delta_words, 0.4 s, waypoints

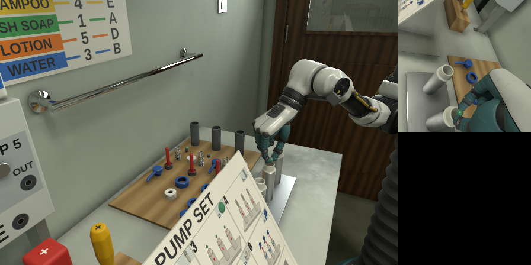R 174 371 621, 0 100 0, -91 0 -41, 1, tips 15 35 124, 16 57 125, 7 45 63, -11 43 56, -22 41 51. Base. Camera 515, -1 43 90, 100 3 0

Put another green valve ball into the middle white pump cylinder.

R left 1 up 1 open 5t500495500i499504500m500499501r500500500l500500500 B500500500
